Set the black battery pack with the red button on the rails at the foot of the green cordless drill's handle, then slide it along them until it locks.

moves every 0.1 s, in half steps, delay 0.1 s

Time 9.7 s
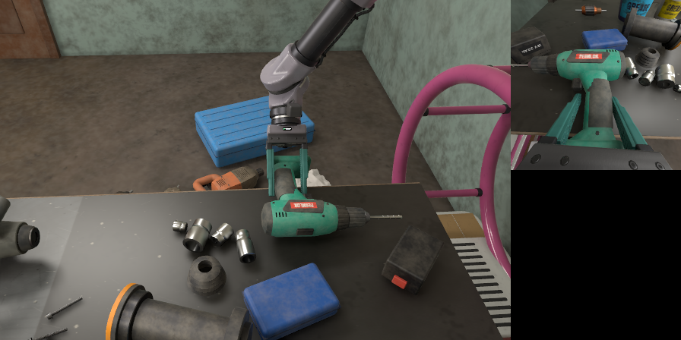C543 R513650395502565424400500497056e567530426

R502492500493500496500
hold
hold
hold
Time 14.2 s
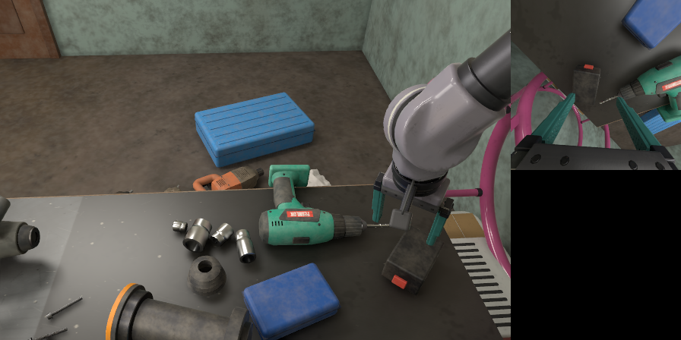C543 R560631353521595524420502560080e599489323

R521546489514506495500e497564421
R508540500e489548454
R504524501e491528477
hold
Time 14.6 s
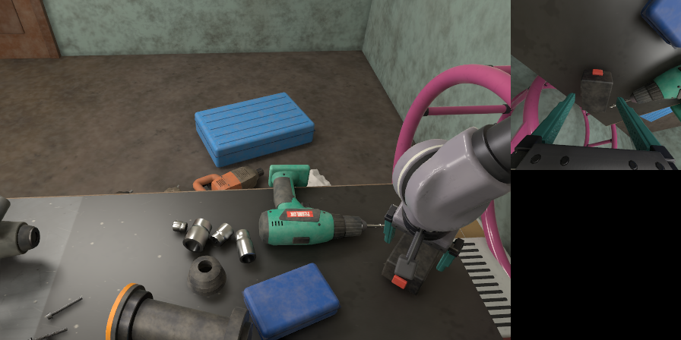C543 R563639351523593530421500562080e599499312

hold
R501498502
hold
hold
R503504503
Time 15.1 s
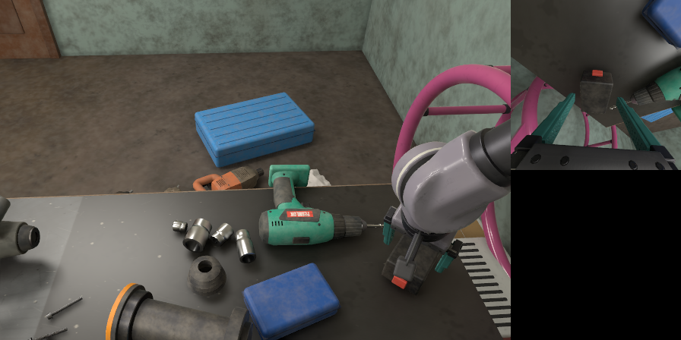C543 R563639351523593530421500562080e598500311

R505512503
R507522506
R510530511
R511536513
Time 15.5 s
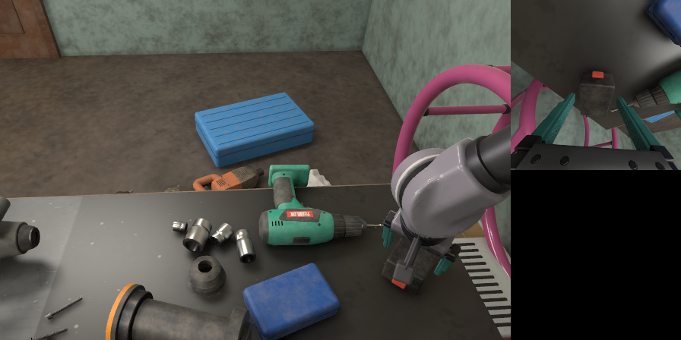C543 R564644352523593530421500562080e596503311

R512538511
R510538511
R510534511
R508526508
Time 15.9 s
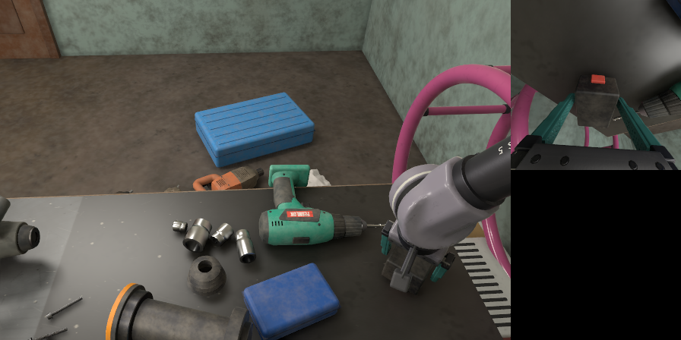C543 R566653355523593530421500562080e591508310

R507516506
hold
hold
R502498500
